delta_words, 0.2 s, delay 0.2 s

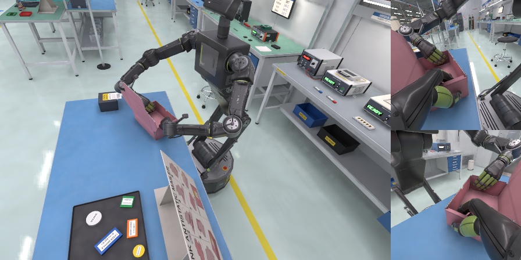R -229 811 1091, 39 82 43, 76 -2 -65, 6, tips 14 46 123, 20 68 125, 4 67 124, -12 64 121, -28 67 109. L -69 813 896, 29 86 42, 61 17 -77, 7, tips 20 -47 121, 21 -69 124, 4 -69 123, -12 -70 122, -28 -73 109. Base. Camera 855, 5 67 74, 100 -8 0

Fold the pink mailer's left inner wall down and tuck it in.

R right 2 near 1 tipaway 0 close 6t503509496i500497499m500500500r500500500l500500500 L away 2 tipaway 1 ccw 1 tipright 1 close 7t500476486i500511497m500502500r500501499l500499500 B500500500
